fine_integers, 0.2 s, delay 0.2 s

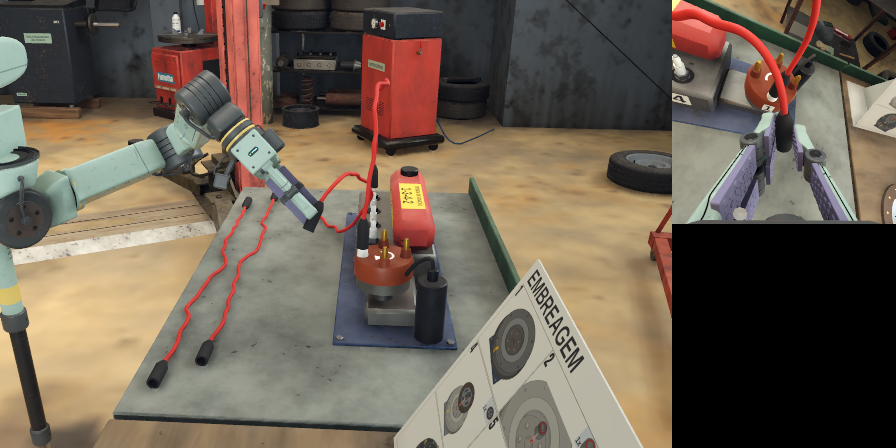R 769 -62 197, 70 -22 -68, 8 -92 38, 17. Base. Camera 869 -1044 573, -5 92 -38, 100 6 1
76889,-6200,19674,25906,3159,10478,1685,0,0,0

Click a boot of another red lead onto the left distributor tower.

80320,-3259,20767,25200,-561,12682,4,2,2,0
